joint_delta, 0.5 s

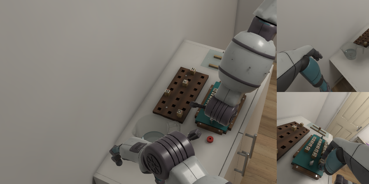R joints 169 -14 -129 108 124 -80 173, 543 107 46, 3 -6 -100, 15 -99 7, 4, tips 22 41 153, 24 75 154, 9 56 78. L joints 90 109 -30 115 101 -71 16, 537 570 308, 0 1 -100, -100 0 0, 119, tips 22 14 152, 30 -130 154, 6 -130 154. Torso joints 278. Camera 138 923 1242, 48 -45 -75, -76 -64 -9

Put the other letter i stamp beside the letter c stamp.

R500500500500500500500503t500498500i500502500m500498500
